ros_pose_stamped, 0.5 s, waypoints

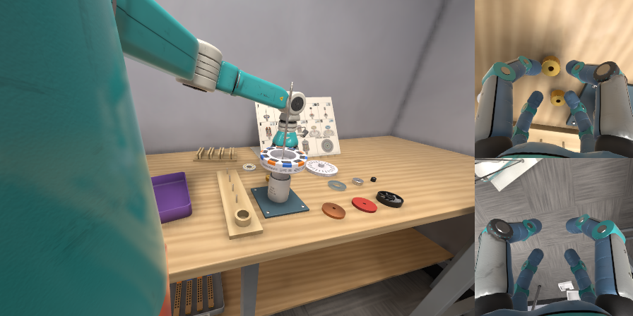R 275 -328 1094, 0 -1 -100, 24 -97 1, 41, tips 0 -27 123, 27 0 123, 0 27 123, -27 0 123. L 548 428 814, -1 0 -100, 61 -79 -1, 41, tips 0 27 124, 27 0 123, 0 -28 123, -27 0 123. Base. Head 57 24. Camera 127 78 1073, 49 77 -41, 84 -54 0
right_pose: {position: {x: 0.2748, y: -0.3279, z: 1.0944}, orientation: {x: 0.993, y: 0.121, z: 0.001, w: 0.005}}
right_gripper: {position: 0.0409}
right_thumb: {thumb_x: 0.0000, thumb_y: -0.0268, thumb_z: 0.1227}
right_index: {index_x: 0.0269, index_y: 0.0000, index_z: 0.1232}
right_middle: {middle_x: 0.0000, middle_y: 0.0275, middle_z: 0.1231}
right_ring: {ring_x: -0.0272, ring_y: 0.0000, ring_z: 0.1232}
left_pose: {position: {x: 0.5484, y: 0.4284, z: 0.8138}, orientation: {x: -0.946, y: -0.325, z: 0.004, w: 0.004}}
left_gripper: {position: 0.0412}
left_thumb: {thumb_x: 0.0000, thumb_y: 0.0269, thumb_z: 0.1235}
left_index: {index_x: 0.0272, index_y: 0.0000, index_z: 0.1231}
left_middle: {middle_x: 0.0000, middle_y: -0.0277, middle_z: 0.1230}
left_ring: {ring_x: -0.0268, ring_y: 0.0000, ring_z: 0.1228}
base: {forward: 0.0000, left: 0.0000, turn_left: 0.000}
head: {pan: 0.998, tilt: 0.422}

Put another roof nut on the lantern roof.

right_pose: {position: {x: 0.2746, y: -0.3280, z: 1.0943}, orientation: {x: 0.993, y: 0.121, z: 0.001, w: 0.005}}
right_gripper: {position: 0.0408}
right_thumb: {thumb_x: 0.0000, thumb_y: -0.0269, thumb_z: 0.1227}
right_index: {index_x: 0.0271, index_y: 0.0000, index_z: 0.1232}
right_middle: {middle_x: 0.0000, middle_y: 0.0277, middle_z: 0.1230}
left_pose: {position: {x: 0.5493, y: 0.4280, z: 0.8089}, orientation: {x: -0.946, y: -0.325, z: 0.002, w: 0.003}}
left_index: {index_x: 0.0276, index_y: 0.0000, index_z: 0.1232}
left_middle: {middle_x: 0.0000, middle_y: -0.0283, middle_z: 0.1228}
left_ring: {ring_x: -0.0269, ring_y: 0.0000, ring_z: 0.1227}
base: {forward: 0.0002, left: 0.0000, turn_left: 0.000}
